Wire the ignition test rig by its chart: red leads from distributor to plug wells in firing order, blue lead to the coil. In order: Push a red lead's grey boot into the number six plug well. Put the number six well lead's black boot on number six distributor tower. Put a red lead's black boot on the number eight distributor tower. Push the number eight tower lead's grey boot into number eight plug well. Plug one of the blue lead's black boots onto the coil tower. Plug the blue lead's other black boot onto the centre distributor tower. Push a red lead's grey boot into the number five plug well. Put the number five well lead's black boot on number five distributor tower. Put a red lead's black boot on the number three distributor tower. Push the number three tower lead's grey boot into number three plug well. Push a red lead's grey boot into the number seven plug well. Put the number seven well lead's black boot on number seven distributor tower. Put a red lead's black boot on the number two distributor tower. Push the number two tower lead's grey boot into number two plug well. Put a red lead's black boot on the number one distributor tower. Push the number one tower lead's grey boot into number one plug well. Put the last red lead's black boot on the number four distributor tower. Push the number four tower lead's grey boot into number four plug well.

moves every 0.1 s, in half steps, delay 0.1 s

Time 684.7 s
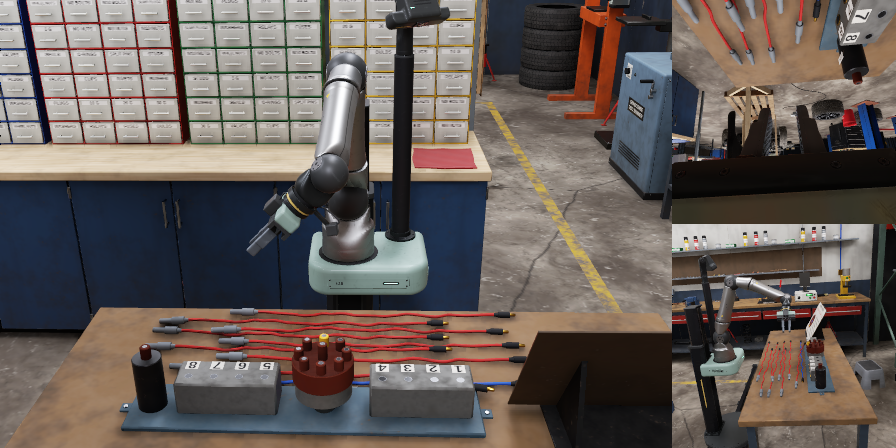C524 R453660584430571504495500400026e504586666

R500548500e501542497
R500552500e499542496
R500546500e501540497
R500540500e502540499
R500536500e500540500
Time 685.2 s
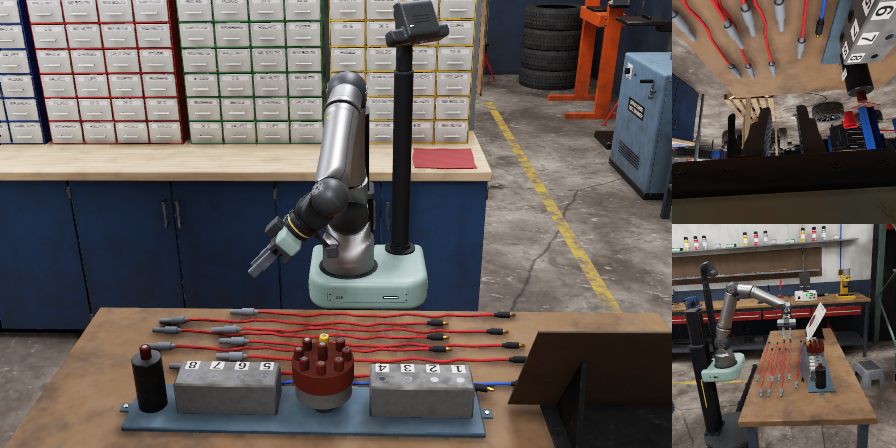C524 R453673584430571504495500400026e505597665

R500538500e500540500
R500542500e500540500
R500540500e500540500
R500540500e500540500
R500538500e500540500
